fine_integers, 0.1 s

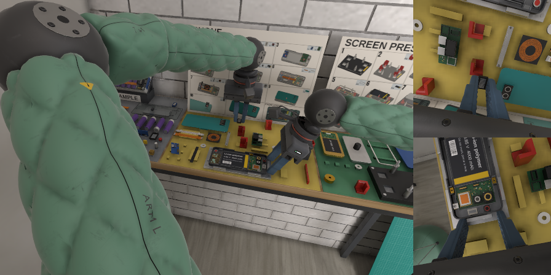R 712 289 19, -1 39 -92, 100 3 0, 46. L 858 405 57, -1 0 -100, -3 100 0, 14. Camera 190 362 488, 77 17 -62, 24 -97 3
71183,28929,1906,-19715,-20265,-3994,4622,85803,40540,5655,436,-31323,18,1371

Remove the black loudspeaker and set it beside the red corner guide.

70862,30334,1539,-19498,-20013,-4351,4591,88262,39975,3840,443,-31402,35,991
